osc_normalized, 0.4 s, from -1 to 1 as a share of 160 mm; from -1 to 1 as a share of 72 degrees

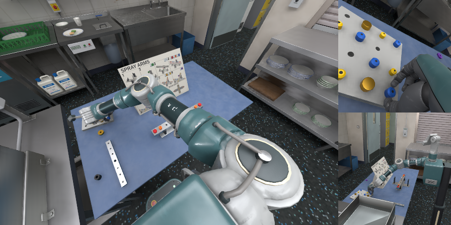R 670 55 34, 6 -2 -100, 92 -38 6, 12, tips 15 28 124, 15 65 126, 6 43 74, -10 40 66, -21 39 60. Base. Head -35 54. Camera 115 -43 650, 48 -33 -81, -57 -82 0

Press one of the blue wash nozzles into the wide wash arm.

[0.001, 0.000, -0.002, 0.000, 0.000, 0.000, 1.00, 0.001, 0.022, 0.000, 0.004, -0.037, 0.001, 0.000, 0.000, 0.000, 0.000, 0.000, 0.000, 0.000, 0.000, 0.000, 0.000, 0.000, 0.000, 0.000, 0.000]
